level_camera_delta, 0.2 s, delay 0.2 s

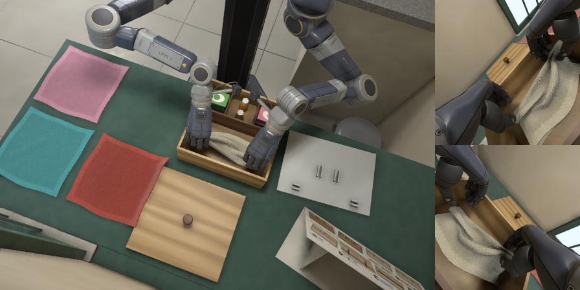R 23 1043 423, -1 100 -5, -4 -5 -100, 18, tips 15 33 124, 21 67 125, 4 66 125, -12 63 122, -28 65 109. L 182 1043 367, -2 100 -5, 59 5 80, 25, tips 15 -27 124, 21 -67 125, 4 -67 125, -13 -68 122, -27 -70 109. Base. Camera 1130, 6 93 36, 100 -7 0

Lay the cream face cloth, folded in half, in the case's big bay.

R498451502502500500501t500499500i500499500m500499499r500499500l501499500 L501451501502499499501t500500501i500500500m500500500r500500500l500500500 B500500500
